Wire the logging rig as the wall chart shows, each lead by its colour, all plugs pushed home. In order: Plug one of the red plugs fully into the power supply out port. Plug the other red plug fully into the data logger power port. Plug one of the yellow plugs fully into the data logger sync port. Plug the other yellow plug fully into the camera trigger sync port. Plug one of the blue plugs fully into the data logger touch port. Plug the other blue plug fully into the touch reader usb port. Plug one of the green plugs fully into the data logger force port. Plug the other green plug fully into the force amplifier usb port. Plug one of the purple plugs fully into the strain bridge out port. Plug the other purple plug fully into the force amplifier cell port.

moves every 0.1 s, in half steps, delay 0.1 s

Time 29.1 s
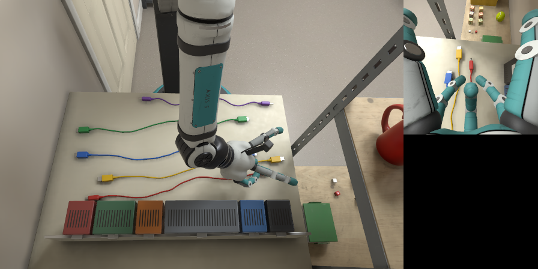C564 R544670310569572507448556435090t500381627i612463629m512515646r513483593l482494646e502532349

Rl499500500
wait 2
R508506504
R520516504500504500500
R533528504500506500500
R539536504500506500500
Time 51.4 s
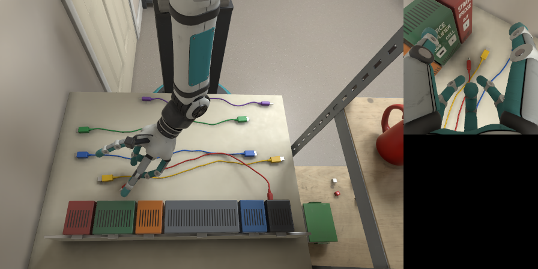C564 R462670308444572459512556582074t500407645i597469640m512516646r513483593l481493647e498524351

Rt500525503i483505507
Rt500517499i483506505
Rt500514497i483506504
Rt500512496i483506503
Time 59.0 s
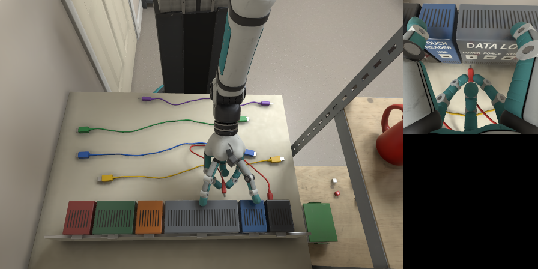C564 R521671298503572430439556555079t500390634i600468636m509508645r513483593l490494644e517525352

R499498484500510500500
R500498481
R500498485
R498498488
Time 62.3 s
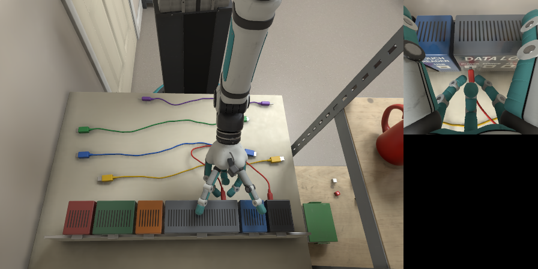C564 R521671292500572430441556558092t500376623i611464629m510513647r513483593l485495646e518525352

R496502514t500500499m499499498
R493504519500498500500t500497497m500499500
R494504521t500498498m500500501
R495504518m501501501
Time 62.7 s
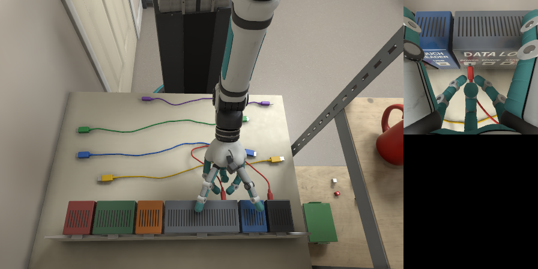C564 R520672294500572430441556558089t500379626i611464629m509512645r513483593l485495646e518525352

R497504511
R498502507m500501501
hold
hold
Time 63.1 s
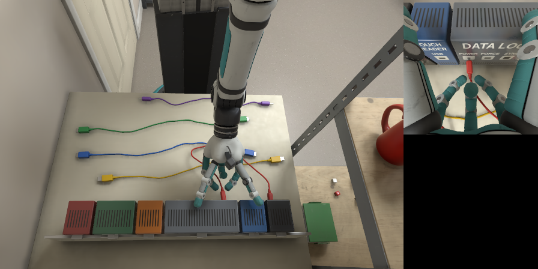C564 R520673297501572430441556558092t500375623i611464629m510513646r513483593l485495646e517526351

hold
Rm495493499l507503500
hold
Rm495492497l508503498
Rm496494497l507502497
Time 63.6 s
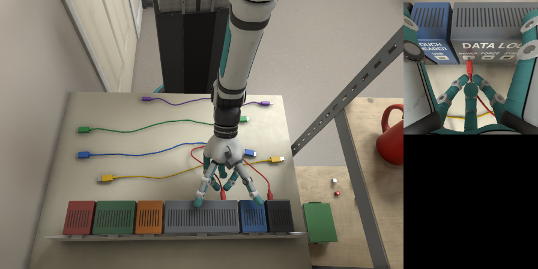C564 R520673297501572430441556558088t500375623i611464629m506509647r513483593l489497647e517526351

Rm495492496l511503495
Rm493490494l512504493
Rm492490493l513505492
Rm490489491l514507490
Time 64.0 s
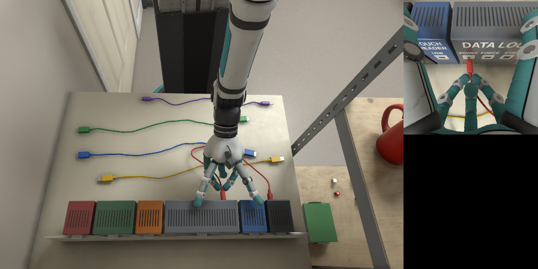C564 R520673297501572430441556558087t500375623i611464629m506506646r513483593l492496647e517526351

Rm489489490l514508490
Rm488489490l513509490
hold
hold
R504498501
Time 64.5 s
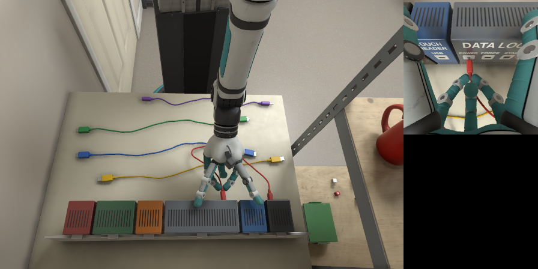C564 R520673297501572430441556558086t500375623i611464629m505506646r513483593l492496646e517526351

R511496501
R508496498
R501498496
R497498490
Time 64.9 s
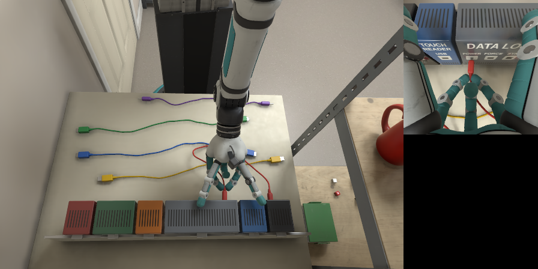C564 R521672297501572430441556558086t500375623i611464629m504507646r513483593l491497646e519526352

R496496482
R497494476
R495494472
R497492471m501492497l510499496
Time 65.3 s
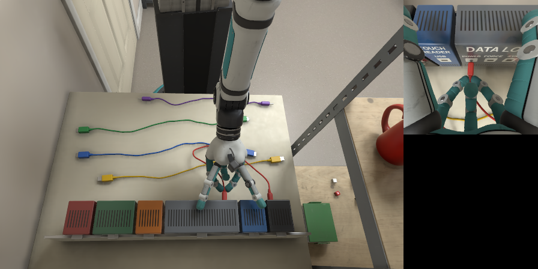C564 R521672295501573431440556558088t500375623i611464629m502510646r513483593l488500647e518526352

R498492473m502485494l515495494
R499496477m501481491l516493494
R498498482l517493493
R498496488m500481490l517494491
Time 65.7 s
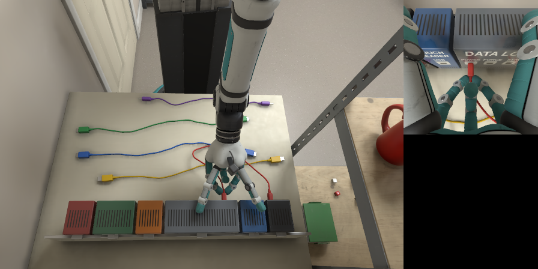C564 R521672294501573432440555558087t500375623i611464629m504509646r513483593l490498647e518526352

R498496494m500481490l518494490
R500494494
hold
hold
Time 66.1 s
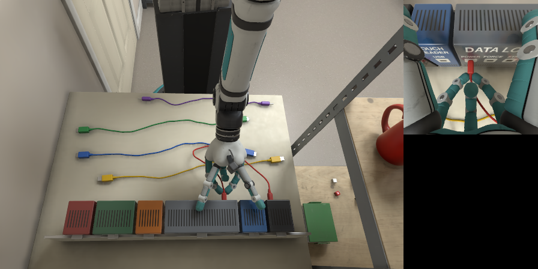C564 R521673295501573431441555558087t500375623i611464629m508503645r513483593l494493645e518526351

hold
Rm504506501l493498501
hold
Rm505506501l493497501
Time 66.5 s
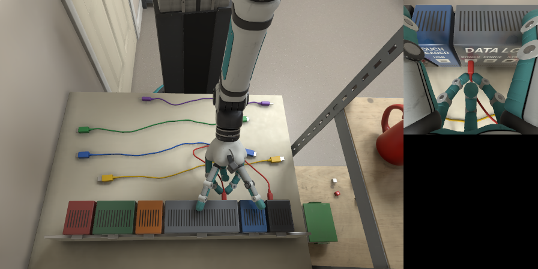C564 R521672295501572431441556558088t500375623i611464629m508506645r513483593l492494645e518526351

Rm507504500l494495500
R497500503m506505500l493497500
Rm502506500l494500500
Rm498504501l496503501
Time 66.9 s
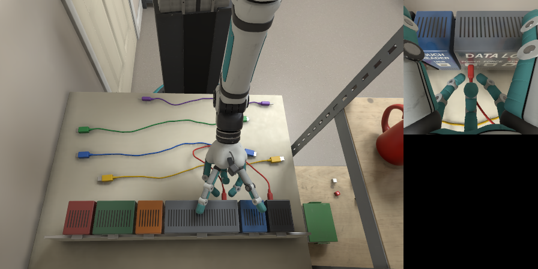C564 R521672293501572430441556558095t500375623i611464629m516512646r513483593l484489646e518526351

Rm497503501l498504501
Rm497501501
hold
Rm499500500
hold
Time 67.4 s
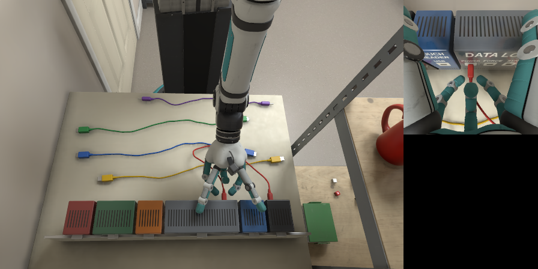C564 R521672293501572430441556558095t500375623i611464629m512516647r513483593l481493647e518526351

R499496503
R498490507
R498480515
R499470523500496500500
R503462529500490500500
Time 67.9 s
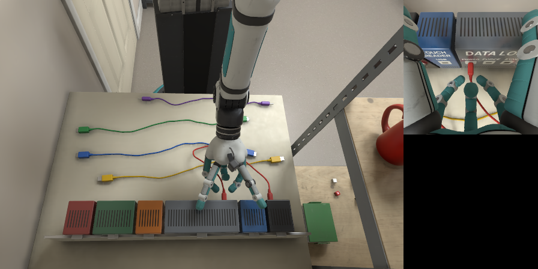C564 R521669295501572430440556557095t500375623i611464629m512516647r513483593l481493647e518524352

R508468531500480500500
R511476528500472500500
R510482526500468500500
R512484526502464499500
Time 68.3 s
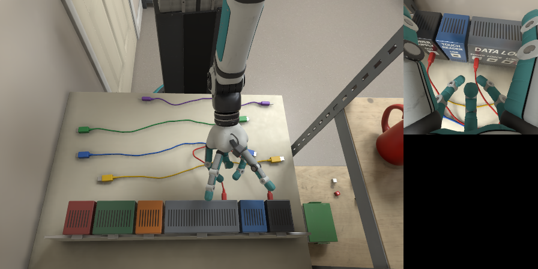C564 R523663301512572432432556547095t500375623i611464629m512516647r513483593l481493647e515517355

R514486523501462497500
R515488522499464498500
R519492519499464498500
R520496517500464500500
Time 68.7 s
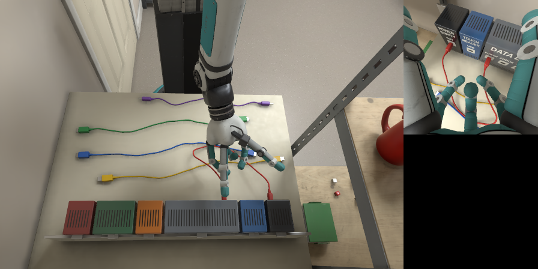C564 R528661306530572437422556527095t500375623i611464629m512516647r513483593l481493647e509514356

R521500514500462500500
R521502512499462498500
R521504512501464497500
R523504514502464499500
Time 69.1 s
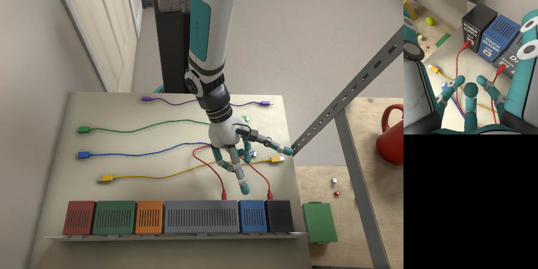C564 R532661309544572446417556507095t500375623i611464629m512516647r513483593l481493647e504515355

R523502514500464500500
R521502514500464500500
R523502512500464500500
R523502512501464497500
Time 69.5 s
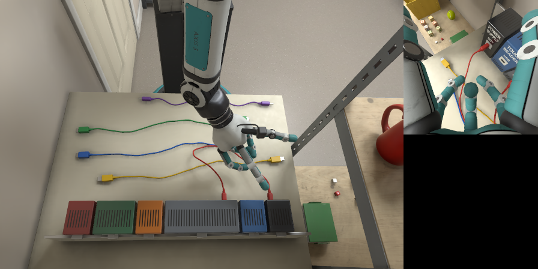C564 R538662312558572462419556482095t500375623i611464629m512516647r513483593l481493647e503516355

R523502512501462497500
R523502512500462500500
R525506513500464500500
R525508513500464500500
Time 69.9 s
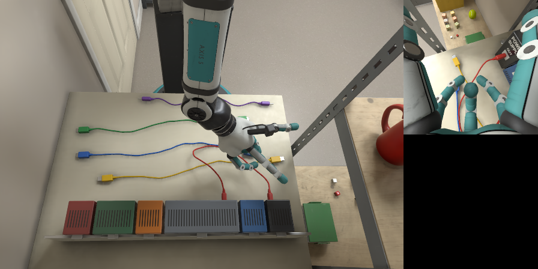C564 R543663315566572477426556463095t500375623i611464629m512516647r513483593l481493647e503519354

R523512512500464500500
R521518512500464500500
R521522512500464500500
R520520510502468499500
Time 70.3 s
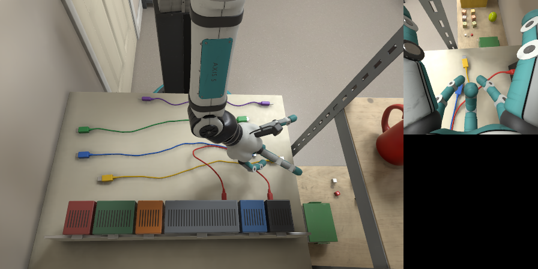C564 R549667318569572498440556442095t500375623i611464629m512516647r513483593l481493647e505523351

R515514508502476499500
R508508506500484500500
R503504503
R501500502500498500500
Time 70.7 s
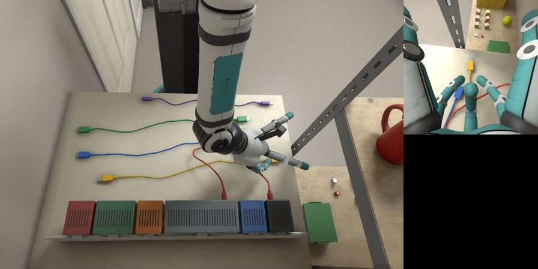C564 R552670319568572510450556434095t500375623i611464629m512516647r513483593l481493647e508529350

hold
hold
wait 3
R508508504
R516518505
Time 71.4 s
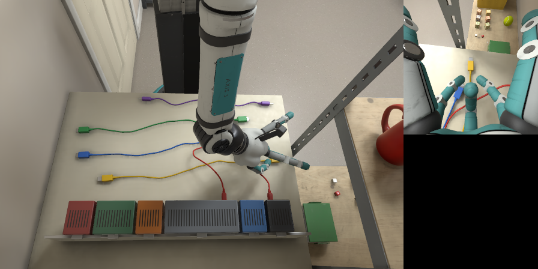C564 R552670319568572510450556434095t500375623i611464629m512516647r513483593l481493647e508529349

R527528506499500498500
R533536506
R530538507
R518534505
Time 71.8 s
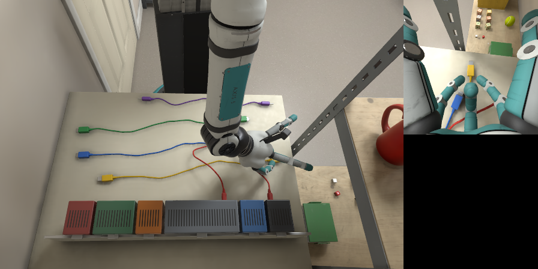C564 R558676320569572510451557434095t500375623i611464629m512516647r513483593l481493647e512535348

R508524504
R503516503
hold
hold
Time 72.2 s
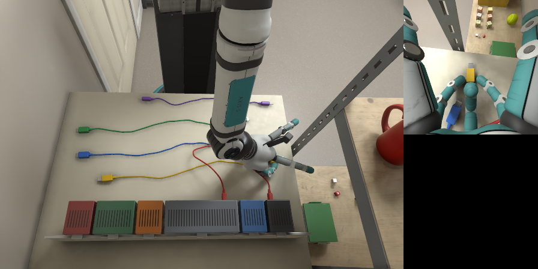C564 R561682321569572510451556434095t500375623i611464629m512516647r513483593l481493647e514540347

hold
R498498501
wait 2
Rm495494500l507503500
Rm493491496l511504496
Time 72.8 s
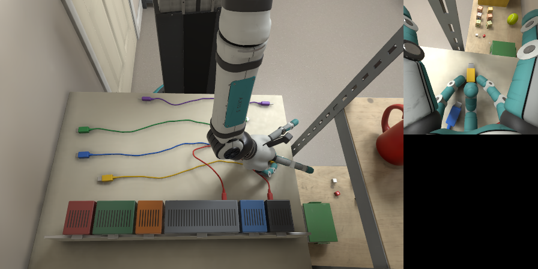C564 R561682321569572510451556434095t500375623i611464629m512516647r513483593l481493647e514541347

Rm492490495l512504495
Rm491488492l515505492
Rm489489491l514506491
hold
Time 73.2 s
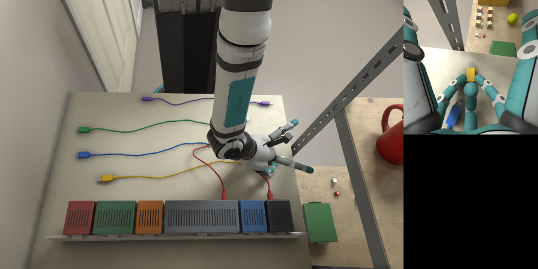C564 R561682321569572510451556434091t500375623i611464629m510510646r513483593l487493646e514541347

Rl512508492
hold
hold
R497490503
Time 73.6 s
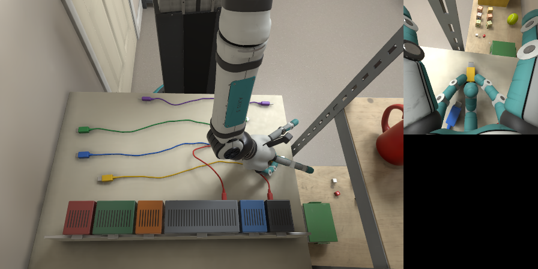C564 R561682321569572510451556434091t500375623i611464629m510510646r513483593l487493646e514541347

R493478504
R491464511500502500500
R488456523
R485454540500506500500
